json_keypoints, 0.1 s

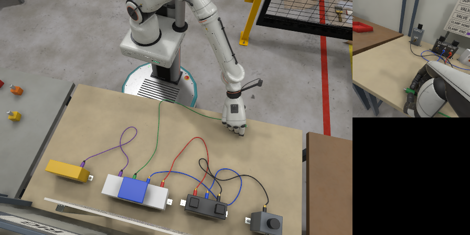R 363 643 816, -6 33 -94, 98 19 0, 1, tips 25 49 153, 26 80 155, 9 62 99, -14 57 89, -30 57 80. Base. Camera 892 495 1875, -40 -15 -90, -35 94 -1
{"arm": {"points": [370.9, 603.2, 929.3, 353.3, 640.6, 816.1, 373.7, 644.5, 816.2], "thumb": [25.1, 48.8, 153.0], "index": [26.2, 79.5, 155.5], "middle": [9.2, 62.4, 99.5], "ring": [-13.9, 57.5, 88.9], "little": [-30.1, 56.9, 79.9]}, "base": [0.0, 0.0, 0.000]}

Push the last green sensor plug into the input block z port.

{"arm": {"points": [371.0, 602.7, 927.5, 353.9, 640.0, 814.3, 373.5, 643.8, 814.3], "thumb": [25.2, 54.7, 152.1], "index": [27.1, 74.8, 153.5], "middle": [9.2, 62.3, 95.4], "ring": [-13.9, 58.0, 84.8], "little": [-29.1, 57.9, 76.9]}}
